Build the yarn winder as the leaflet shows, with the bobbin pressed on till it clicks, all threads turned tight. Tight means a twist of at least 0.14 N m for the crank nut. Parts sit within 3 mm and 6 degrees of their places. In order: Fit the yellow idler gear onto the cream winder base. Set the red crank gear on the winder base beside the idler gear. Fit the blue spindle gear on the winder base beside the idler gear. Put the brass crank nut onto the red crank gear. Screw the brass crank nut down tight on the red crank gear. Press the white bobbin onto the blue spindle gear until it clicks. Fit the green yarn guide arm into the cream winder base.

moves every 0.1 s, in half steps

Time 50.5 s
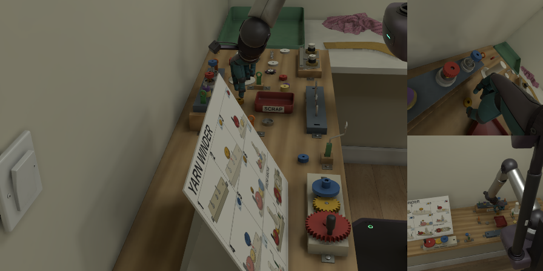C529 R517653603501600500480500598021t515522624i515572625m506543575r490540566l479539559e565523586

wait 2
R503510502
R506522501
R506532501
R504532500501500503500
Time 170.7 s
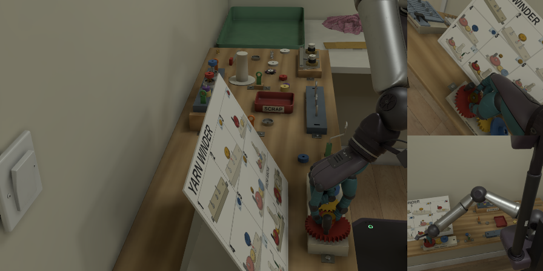C529 R552651450499600500401499485008t512533624i515567625m506545563r490543556l478542551e581551531

R503502502500510500500
R503502502500510500500
R502502501500510500500
R503502502500510500500
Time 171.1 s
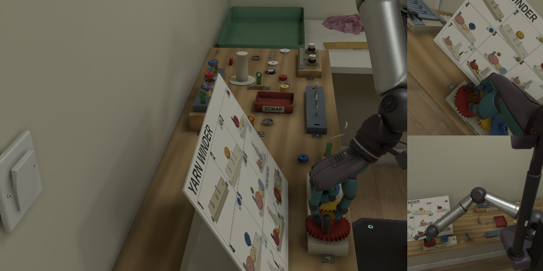C529 R552651450499600500401499490008t513533624i515567625m506545563r490543556l478542551e582551530

R503502502500510500500
R503502502500514500500
R502502501500520500500
R503500502500524500500
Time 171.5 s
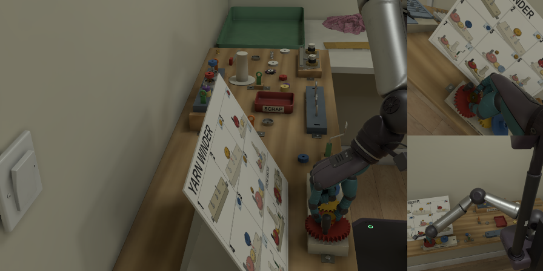C529 R552651450499600500400499497007t513533624i515567625m507545563r490543556l478542551e583552529

R503502502500524500500t508512496
R502502501500518500500
R502502501499514502500
R502500501500510500500
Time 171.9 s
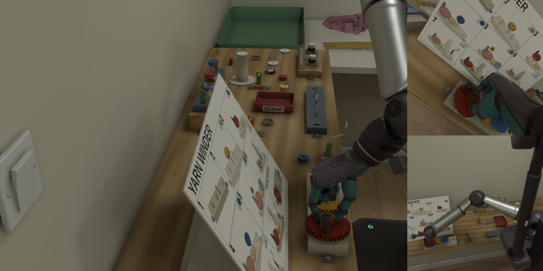C529 R552651451499600500400499509006t514534624i515565625m507545563r490543556l478542551e584554527

R503500502500510500500
R502500501498510499500
R502502501498510499500
R502502501498510499500
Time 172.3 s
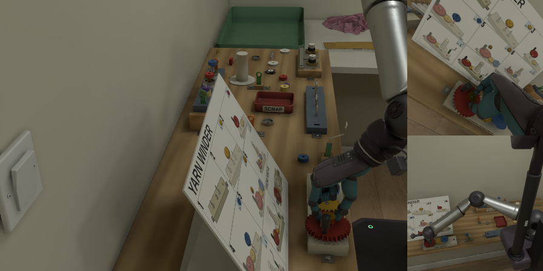C529 R553651451499600500401499514006t514534623i515565625m507545562r490543556l478542551e585555527

R503500502500510500500
hold
R502500501
hold
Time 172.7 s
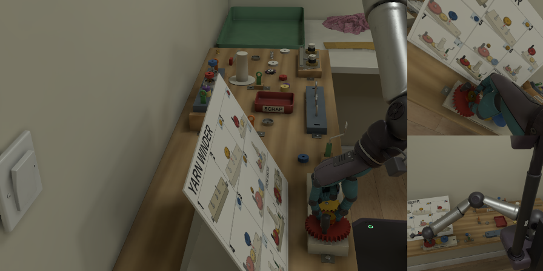C529 R553651451499600500402499518005t515535623i515565625m507545562r490543556l478542551e585556526

hold
R502498501t504507498i501495498
Rt501502500i500498500
Rt500499500i500501500
Rt500497500i500503500
hold
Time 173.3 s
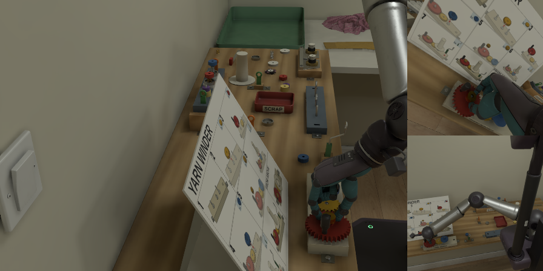C529 R553651451499600500402499519008t514533624i515566625m507545562r490543556l478542551e585556526

Ri500502500
hold
hold
hold
R502498504500494500500
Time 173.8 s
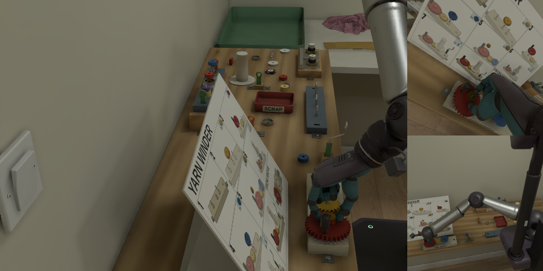C529 R553651451499600500402499519010t515532623i515568625m507545562r490543556l478542551e585556526

R503498502500474500500
R504498500500450500500
R507498500500434500500
R508498498500428500500
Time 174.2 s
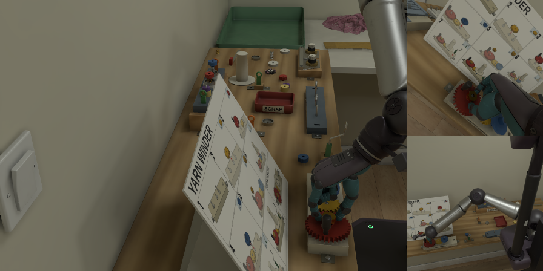C529 R553651451499600500400499496010t515532623i515569625m507545562r490543556l478542551e582551530

R510498499500426500500
R510498499500426500500
R511500502498426499500i501496500
R510500499498426499500i501494500
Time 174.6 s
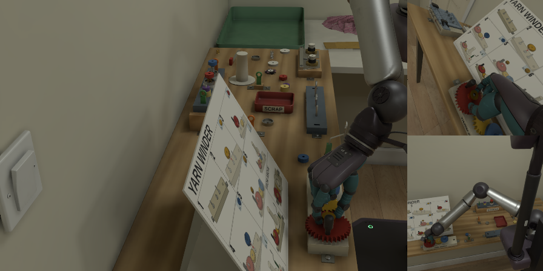C529 R553651451499600500411499455012t515532623i514574626m507545562r490543556l478542551e577546537

R502498501500512500500i502492499
R502498501i502489498
Ri502489498
Ri501489498
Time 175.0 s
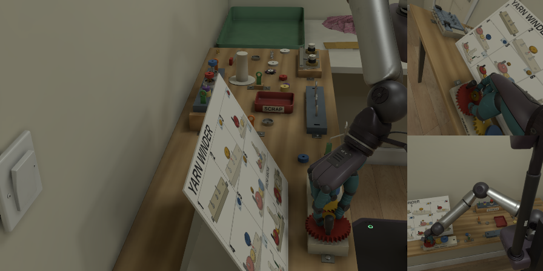C529 R553651450499600501409499458012t515531623i515573626m507545562r490543556l478542551e577547536

Ri501488498
Rt500489501i501496499m500499503r500499502l500499501
R504498505500506500500t500486501i501500499m500499506r500500504l501498505
R507498504500510500500t500487501i501502499r500499504l500498503
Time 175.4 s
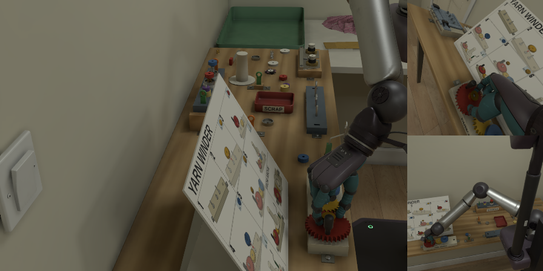C529 R553651451499600500409499459020t515524624i515574626m507544565r490542558l478541552e577546536

R505498503500512500500t500492500i501502499m500500506r500497504l501498506
R503498502500512500500i500502499m500500506r500498504
R501498503500512500500i500502500m500499505r500498504l501499504
R501498503500512500500r500500502l500500502
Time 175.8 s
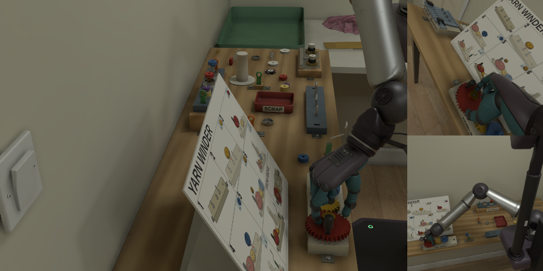C529 R554651451499600501406499465029t515516624i516577625m507544573r490540563l479539558e578547535

R501498503500510500500i499501501r500500502
R502498501500510500500r500500502l500500501
R502498501500510500500
hold
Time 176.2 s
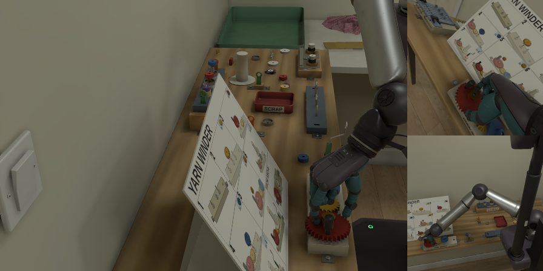C529 R554651451500600501404500471030t515516624i515578625m507543574r490540566l479539560e579548534

hold
hold
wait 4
R502498501500490500500
R504498500500472500500
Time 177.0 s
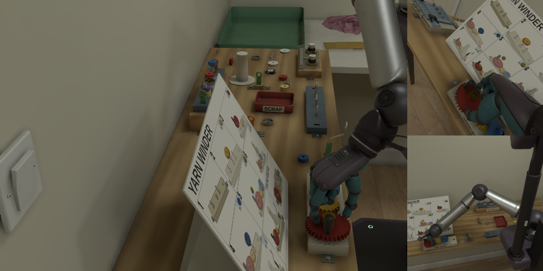C529 R554651451500600501404500471030t515516624i515578625m507543574r490540566l479539560e579548534

R504498500500456500500
R504498500500446500500
R504498500500444500500
R504498500500444500500
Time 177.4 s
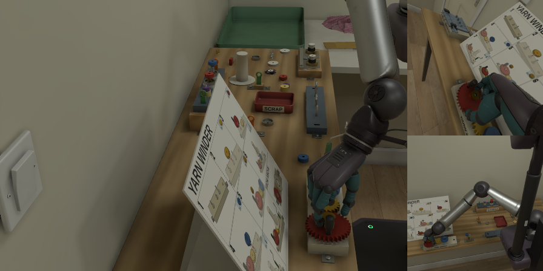C529 R554651451499600501416500446030t515516624i515578625m507543574r490540566l479539560e575546539

R504498500498454499500i500499500
R504498500
hold
R504498500
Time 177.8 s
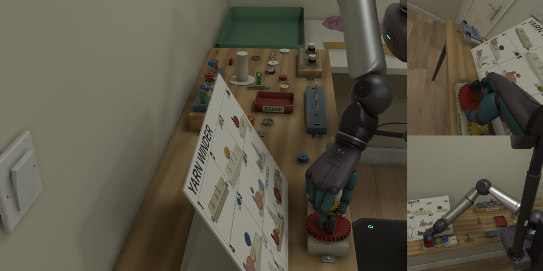C529 R554651450500600501429500430029t515516624i515578626m507543574r490540566l479539560e573545542

hold
hold
hold
hold
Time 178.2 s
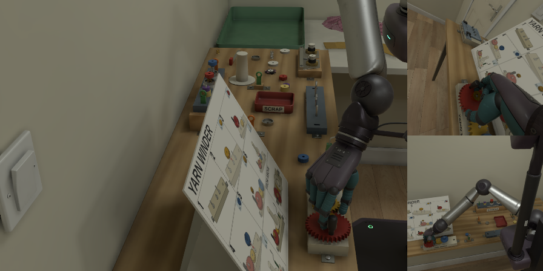C529 R554651450500600500429500430029t515516624i515578626m507543574r490540566l479539560e573545542

Rt500505500i500494500
hold
Ri500499500
R503498502t500504500i500501500
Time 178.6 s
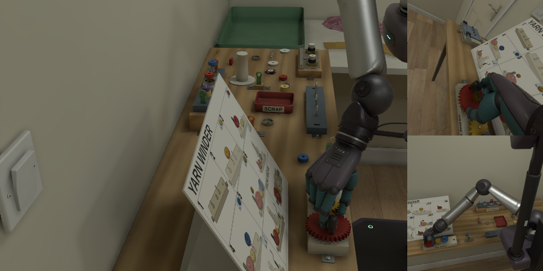C529 R554651450500600500429500430024t515520624i515576626m507543574r490540566l479539560e573545542

Rm500500501
Rt500503500
Rt500504500
hold
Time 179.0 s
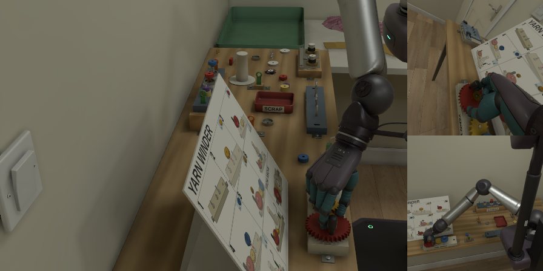C529 R555651450500600500428500430021t515524624i515578626m507543575r490540566l479539560e573545542

Rt500503500
Rt500503500
Rt500503500
Rt500503500
Rt500503500
Rt500503500
Rt500503500
Rt500503500
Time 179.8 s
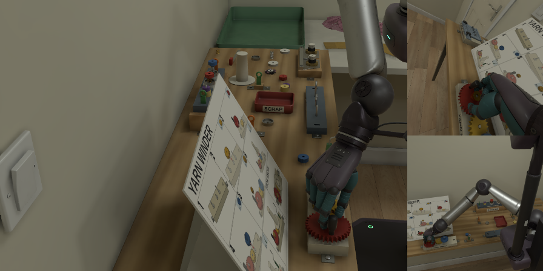C529 R554651450500600500428500430013t515532624i515578626m507543575r490540566l479539560e573545542

hold
Rt500503500
hold
Rt499503500
Rt499503500
hold
Rt500503500
Rt500503500
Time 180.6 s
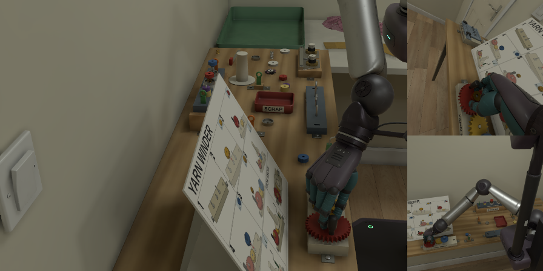C529 R554651450500600500428500430007t515538624i515578626m507543575r490540566l479539560e573545542

Rt500503500
Rt500503500
Rt500503500
R502500501t500500499i500497500
R502502501t501504498i501492499m500500499r500501499l500500499
Rt501506498i501491499m500500497r500500497l501500497
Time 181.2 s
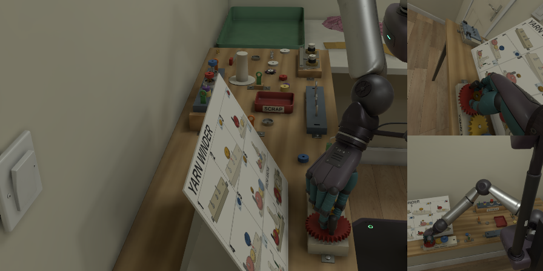C529 R554651450500600500428500430005t515539624i515576626m507543574r490540566l479539560e573545542

R503504502t501507498i501491499
Rt501508497i501491498m500500497r500500497
Rt501509497i501490498m500500497r500500497l501500497
R503502502t501510496i502488498m500500497
Rt501511496i502487498m500500497r500500497
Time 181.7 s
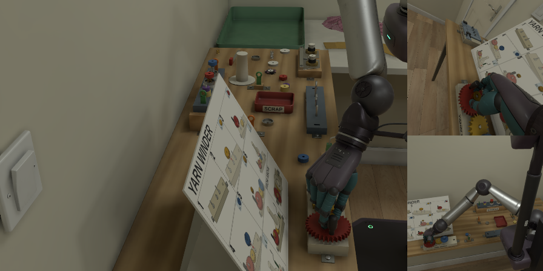C529 R554651450499600500428500430004t515540624i515575625m507543570r491540561l480539555e573546542

Rm500500497r500500497l500500498
Rm500500497l500500498
Rm500500497r499501498l500501498
hold
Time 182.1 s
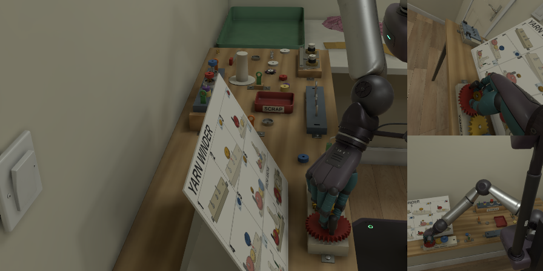C529 R554651450499600500428500430003t515540624i515575625m507543565r490540558l479540553e573546542

Rm500501498r499501499l500501499
hold
R503502502500498500500m500501498r500501499l500501499
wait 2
Rr500501499l500501499
hold
R503502502500504500500
